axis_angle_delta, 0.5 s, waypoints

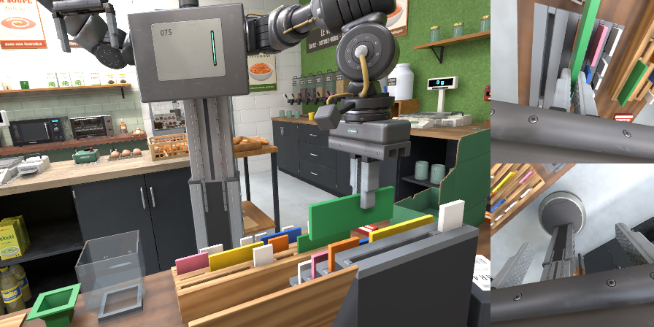R 332 -198 599, 0 0 -100, 0 -100 0, 110. L 639 345 282, 0 -1 -100, -93 -38 1, 7. Base. Camera 1046 184 447, -97 -4 -23, -2 100 -8

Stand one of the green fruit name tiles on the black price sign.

right position: 0.0 -0.1 0.0
left position: 2.7 4.9 -1.1; rotation: 0.92 -0.35 0.16 0.5; gripper: 0.0
base: 0.0 0.0 0.0
